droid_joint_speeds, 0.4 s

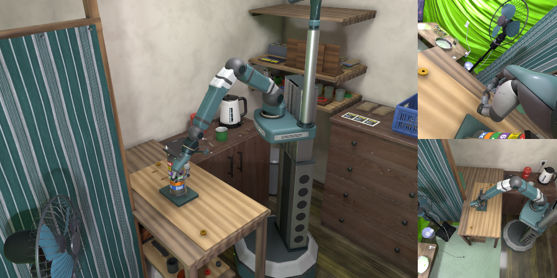R joints -29 45 96 2 0, 605 323 189, 1 0 -100, 87 49 1, 8, tips 18 30 107, 18 61 108, 6 45 62. Torso joints 792. Base. Camera 659 1692 1116, -13 -88 -46, -98 17 -5

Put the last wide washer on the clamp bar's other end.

[0.15, -0.54, 0.34, 0.19, -0.01, 1.00, 0.000, 0.000, 0.000, 0.000, 0.000, 0.000, 0.000, 0.000, 0.000, 0.000, 0.000, 0.000, 0.000]
